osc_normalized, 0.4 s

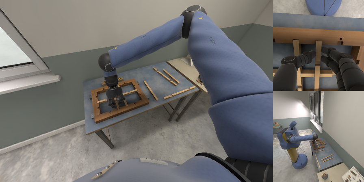R 555 110 50, -1 3 -100, -30 95 3, 9, tips 0 -17 176, 15 14 178, -15 15 177. Base. Head -5 47. Camera 136 -10 644, 67 -6 -74, -8 -100 0

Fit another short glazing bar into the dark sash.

[0.005, -0.006, -0.036, 0.000, 0.000, 0.000, 1.00, 0.000, 0.000, 0.000, 0.000, 0.000, 0.000, 0.000, 0.000, 0.000, 0.000, 0.000, 0.000, 0.000, 0.000]
